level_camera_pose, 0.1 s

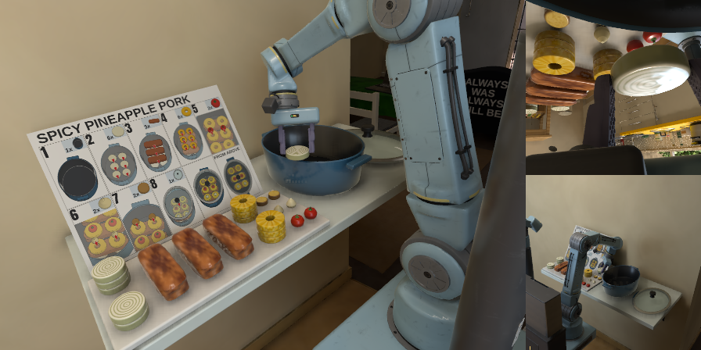R 18 294 687, -5 90 -42, 99 0 -12, 52. Camera 432, -5 46 89, 99 11 0
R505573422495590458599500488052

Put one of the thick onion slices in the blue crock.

R513573431495590458599500488049
